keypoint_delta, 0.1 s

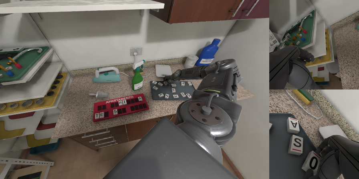R 296 595 606, 0 100 0, -34 0 94, 22, tips 14 15 91, 14 63 91, 5 37 56, -8 33 50, -17 34 45. L -450 230 183, 0 100 0, 66 0 -75, 81, tips 13 10 103, 18 -89 104, 3 -90 105, -11 -90 102, -24 -88 86. Base. Head -41 48. Camera 1525, 0 75 67, 100 0 0

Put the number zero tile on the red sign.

R487479472499501514502501484t501516495i502485494m500500499r500500499l500501499 L500500499500500500500499500 B500500500 E501500
